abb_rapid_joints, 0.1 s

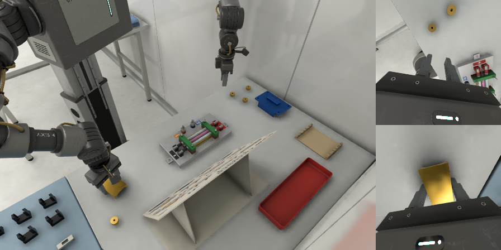R joints 80 47 -124 112 -53 -21 -28, 387 -330 18, 0 0 -100, -2 -100 0, 59. L joints 90 38 -113 97 -68 -2 2, 520 299 123, 0 0 -100, 55 -84 0, 32. Torso joints 881. Base. Camera 873 -543 797, -38 57 -73, 85 53 -2
T_ROB_R: MoveAbsJ [79.6,46.6,-123.9,112.4,-52.9,-21.3,-28.1], vmax, fine, tool0;
T_ROB_R: g_MoveTo 58.7;
T_ROB_L: MoveAbsJ [90.5,37.9,-112.5,96.9,-67.7,-2.2,1.7], vmax, fine, tool0;
T_ROB_L: g_MoveTo 32.3;
Set_torso [881.5];
Set_base [0.0,0.0,0.0];

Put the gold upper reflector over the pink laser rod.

T_ROB_R: MoveAbsJ [81.8,46.2,-123.4,114.6,-55.5,-20.7,-26.0], vmax, fine, tool0;
T_ROB_R: g_MoveTo 48.8;
T_ROB_L: MoveAbsJ [90.5,38.0,-112.5,97.0,-67.7,-2.2,1.7], vmax, fine, tool0;
